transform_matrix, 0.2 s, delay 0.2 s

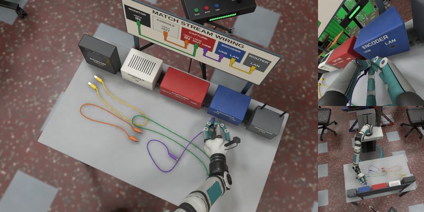R 790 -161 59, 86 36 -36, -35 -9 -93, 4, tips 0 -7 145, 11 -2 148, 5 8 148, -7 11 148, -17 -8 147. Base. Camera 387 -98 1403, 27 13 -95, 43 -90 0
matrix: 0.370 -0.347 0.862 0.790 -0.928 -0.089 0.362 -0.161 -0.049 -0.933 -0.355 0.059; gripper: 0.004; thumb: 0.000 -0.007 0.145; index: 0.011 -0.002 0.148; middle: 0.005 0.008 0.148; ring: -0.007 0.011 0.148; little: -0.017 -0.008 0.147
base: 0.000 0.000 0.000

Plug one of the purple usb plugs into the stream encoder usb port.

matrix: 0.549 -0.271 0.791 0.778 -0.756 -0.564 0.331 -0.160 0.357 -0.780 -0.514 0.064; gripper: 0.000; thumb: 0.000 -0.005 0.144; index: 0.006 0.000 0.145; middle: 0.000 0.003 0.144; ring: -0.005 0.003 0.144; little: -0.013 -0.004 0.145
